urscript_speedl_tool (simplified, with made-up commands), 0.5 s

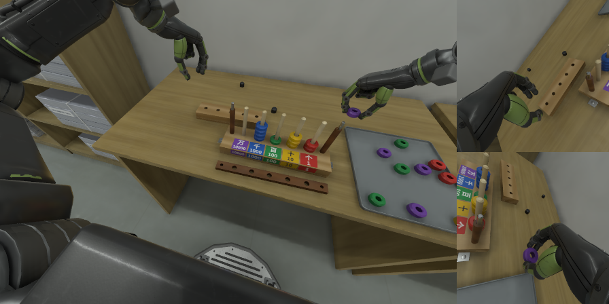R 373 301 394, -1 100 1, -66 -1 75, 29, tips 15 24 124, 24 67 125, 6 69 125, -9 40 58, -21 40 53. L -99 221 470, 2 100 2, -66 3 -75, 32, tips 15 -23 124, 24 -70 125, 6 -71 126, -10 -40 66, -21 -40 59. Base. Camera 1223, 0 78 62, 100 0 0

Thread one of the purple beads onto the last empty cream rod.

right: speedl(in_tool([0.168, 0.136, -0.084, -0.01, -0.01, 0.32]), a=5)
right: rq_move(219)
right: set_thumb([0.001, 0.003, -0.001])
right: set_index([-0.001, -0.003, 0.000])
right: set_middle([0.000, -0.002, 0.000])
right: set_ring([-0.002, 0.003, -0.003])
right: set_little([-0.001, 0.002, -0.002])
left: speedl(in_tool([-0.001, 0.000, 0.000, 0.00, 0.00, 0.00]), a=5)
left: rq_move(170)
left: set_thumb([0.000, 0.000, 0.000])
left: set_index([0.000, 0.000, 0.000])
left: set_middle([0.000, 0.000, 0.000])
left: set_ring([0.000, 0.000, 0.000])
left: set_little([0.000, 0.000, 0.000])
set_base([0.000, 0.000, 0.000])
